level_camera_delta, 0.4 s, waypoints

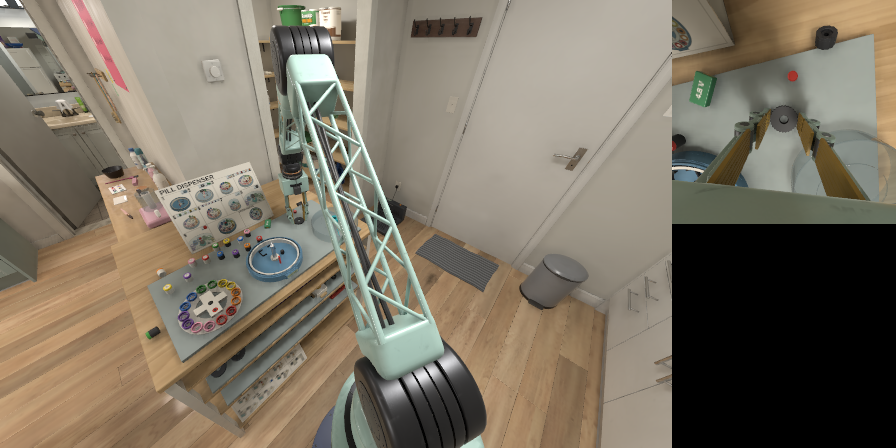R -193 705 913, 0 100 0, 91 0 42, 54. Base. Camera 746, 0 64 77, 100 0 0

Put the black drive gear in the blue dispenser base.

R487437447500468500495 B500500500
